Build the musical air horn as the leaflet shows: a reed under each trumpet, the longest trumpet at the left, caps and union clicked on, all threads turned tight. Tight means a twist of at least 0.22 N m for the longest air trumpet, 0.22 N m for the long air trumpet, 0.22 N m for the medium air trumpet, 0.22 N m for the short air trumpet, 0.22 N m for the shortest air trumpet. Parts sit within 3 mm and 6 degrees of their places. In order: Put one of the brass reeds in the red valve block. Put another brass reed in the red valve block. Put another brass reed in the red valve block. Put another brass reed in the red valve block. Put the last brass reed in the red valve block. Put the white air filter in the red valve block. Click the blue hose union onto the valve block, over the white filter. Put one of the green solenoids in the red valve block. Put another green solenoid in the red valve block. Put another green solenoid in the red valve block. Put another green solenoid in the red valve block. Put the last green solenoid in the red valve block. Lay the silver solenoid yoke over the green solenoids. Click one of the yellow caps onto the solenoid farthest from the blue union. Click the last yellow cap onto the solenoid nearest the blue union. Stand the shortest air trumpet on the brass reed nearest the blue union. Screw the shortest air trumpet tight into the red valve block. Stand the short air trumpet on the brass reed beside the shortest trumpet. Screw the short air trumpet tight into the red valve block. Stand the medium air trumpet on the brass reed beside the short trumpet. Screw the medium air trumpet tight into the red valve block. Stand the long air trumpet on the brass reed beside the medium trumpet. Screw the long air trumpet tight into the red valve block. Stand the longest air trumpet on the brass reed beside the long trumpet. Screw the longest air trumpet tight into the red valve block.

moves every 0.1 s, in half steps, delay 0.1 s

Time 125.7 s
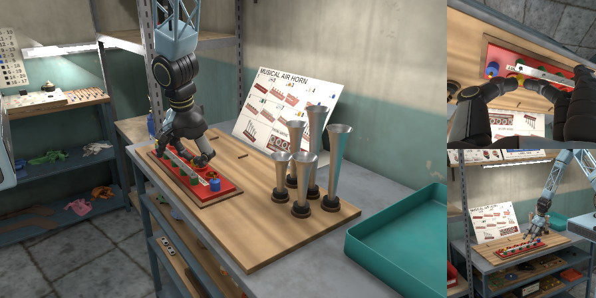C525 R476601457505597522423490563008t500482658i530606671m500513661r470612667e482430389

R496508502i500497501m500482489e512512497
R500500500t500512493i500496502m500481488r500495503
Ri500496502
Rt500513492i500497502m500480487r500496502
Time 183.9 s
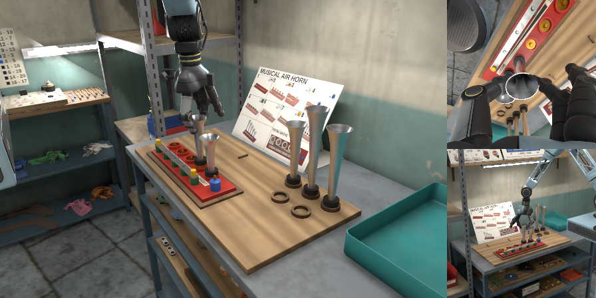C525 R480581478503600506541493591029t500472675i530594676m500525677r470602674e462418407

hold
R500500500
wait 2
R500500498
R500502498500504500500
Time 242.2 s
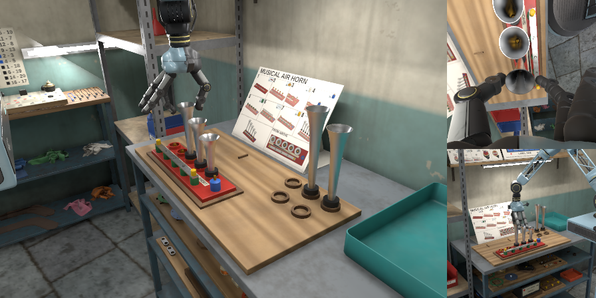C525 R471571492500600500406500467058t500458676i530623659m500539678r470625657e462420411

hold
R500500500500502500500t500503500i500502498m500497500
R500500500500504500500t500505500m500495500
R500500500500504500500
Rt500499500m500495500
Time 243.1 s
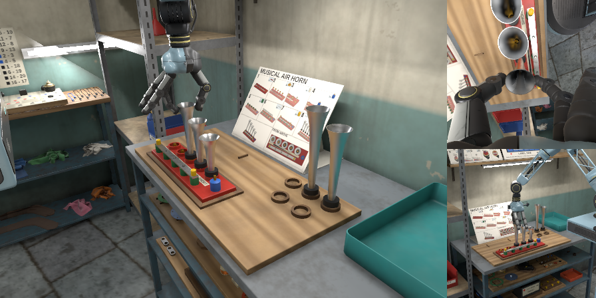C525 R471571493500600500405500470050t500459676i530622660m500532678r470625657e461420411

R500500500500524500500t500506499i500501499m500493498r500497502
R500500500500548500500t500510498i500497502m500486496r500493506
R500500502500574500500t500512498i500494505m500483495r500492506
R500498502500592498500i500493506r500492506
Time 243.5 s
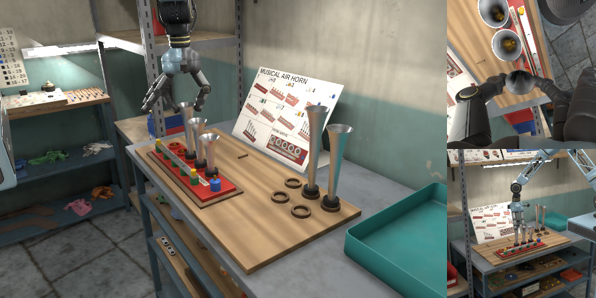C525 R471571492500600500400500495043t500462675i530618663m500529677r470620660e459419412

R500498502500600498500t500511498i500494504m500483495r500492506
R500498502500602500500i500495503r500492505
R502498502500602500500t500511498i500495503r500492505
R502498500500602498500i500493504r500492505
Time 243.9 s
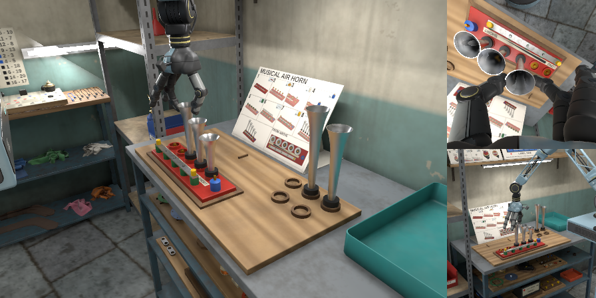C525 R471571493499600500423499564042t500463675i530609669m500528677r470610667e451417418

R502498500500602498500i500492504r500493504
R502498500498604498500i500493504m500482495r500493504
R504498500498606500500i500494503r500493504
R504498500500608500500i500494503r500494503
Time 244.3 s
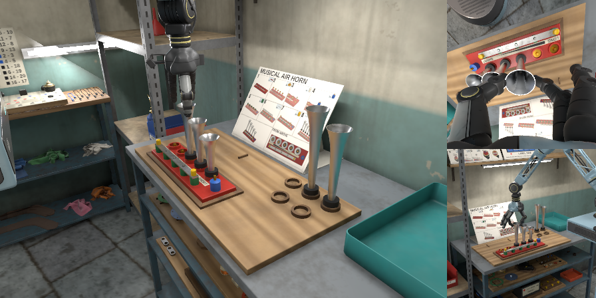C525 R471571493500600500490500599042t500463675i530601673m500529677r470602672e441415423

R504498498500608498500i500496502r500494503
R502498498498606498500i500496501
R502498496498606500500
R502498496500606500500e450502530
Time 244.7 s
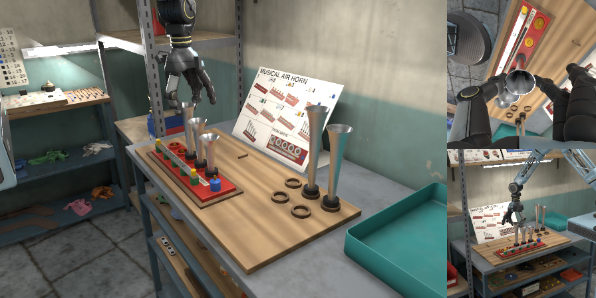C525 R472571493500600500572500570042t500463676i530595676m500529678r470595676e430414430

R502498496498606500500
R500498496498606500500
R500498496498606498500
R500498494498604498500
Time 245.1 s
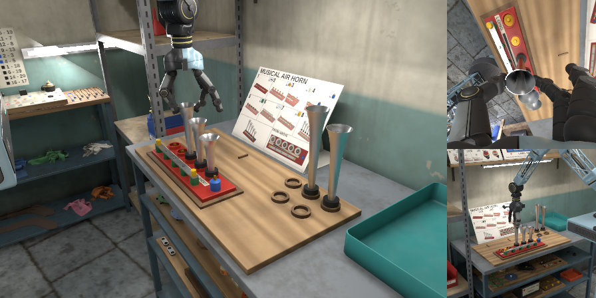C525 R472571493500600500600500498042t500463676i530595676m500528678r470595676e420416436

R498498496498602500500
R498498496500602500500
R498498496500602500500
R498498496500600500500
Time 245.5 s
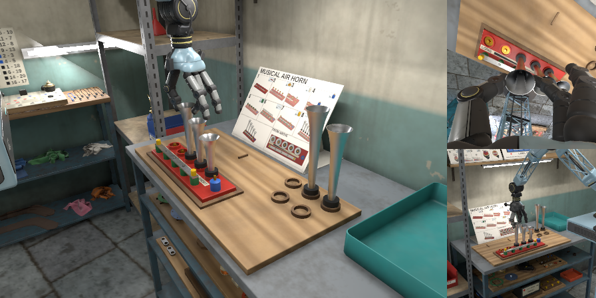C525 R472571492500600500570500429042t500463676i530595676m500528678r470595676e411418442

R498498496498600500500
R496498498498602500500
R496498498500602498500
R496498498500598498500
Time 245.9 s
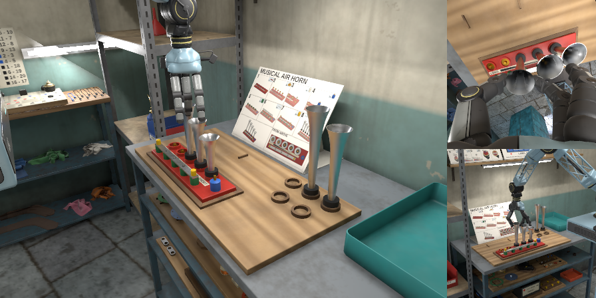C525 R471571492500600500502500400042t500463676i530595676m500528678r470595676e401422447

R496498500500596500500
R498498500500598500500
R498498500500596500500e454530527
R498498500500584500500
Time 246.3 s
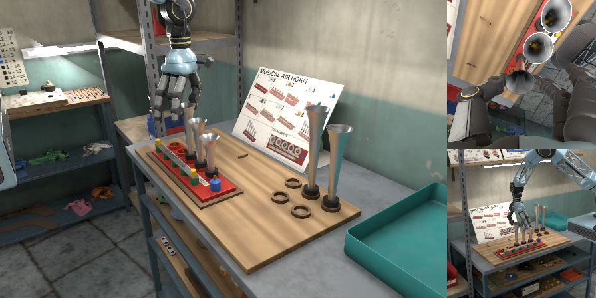C525 R471572492500600500435500424042t500463676i530595676m500528678r470595676e392427453

R498498502500566500500
R500498500500540500500
hold
R500498500
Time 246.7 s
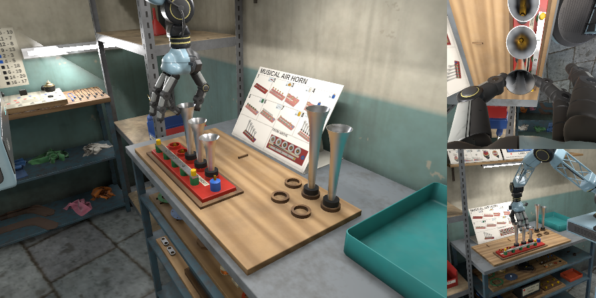C525 R471572492500600501414500449042t500463676i530595676m500528678r470595676e388430455

hold
Rt500509498m500486496
R500498500500498500500t500503500m500495499
R500498500500496500500t500499500m500501500
R500498500500494500500
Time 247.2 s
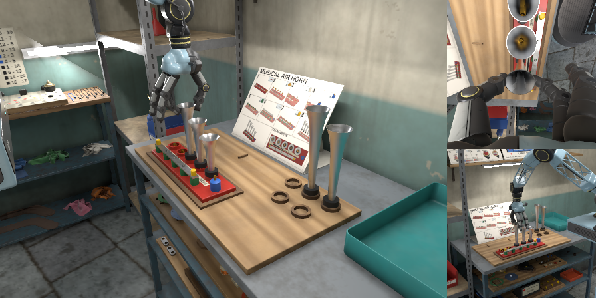C525 R471572492500600500415500447044t500462676i530595676m500529678r470595676e388430455

Rt500499500
R500498500500496500500t500499500m500500499
R500500500500494500500t500497500i500502499m500502500r500502499
R500500498500470500500t500493500i500510495m500508500r500510495
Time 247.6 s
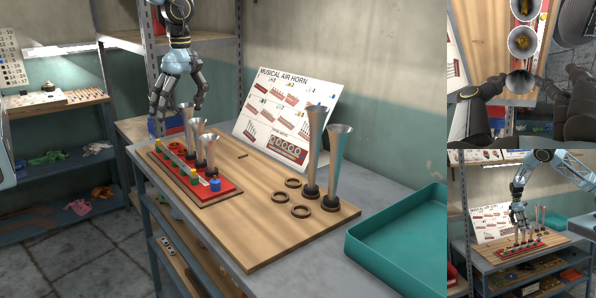C525 R471571492500600500417500444047t500460676i530595676m500531678r470595676e389430455

R500500498500442500500i500519489m500510500r500516491
R502498498500420500500t500497500i500518490m500507500r500517490
R504498498500410500500t500501500i500514491r500515490
R502498498502404500500i500510493r500512492
